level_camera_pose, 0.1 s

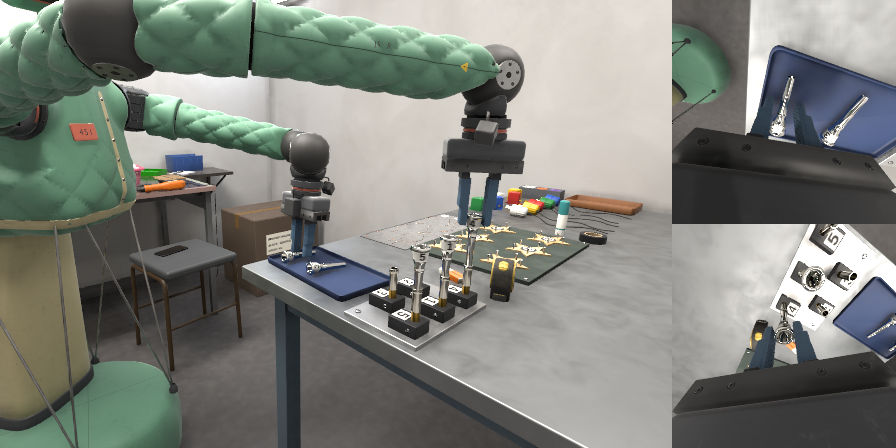R 222 148 611, -1 100 0, -100 -1 10, 26. L -70 280 832, -8 99 -7, 69 0 -72, 28. Camera 1106, 0 26 97, 100 -2 0
R555537403499600500400499510026 L482570458492599493569500428028

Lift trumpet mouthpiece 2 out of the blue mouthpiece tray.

R555540403499600500400499510000 L482572458492599493569500428000
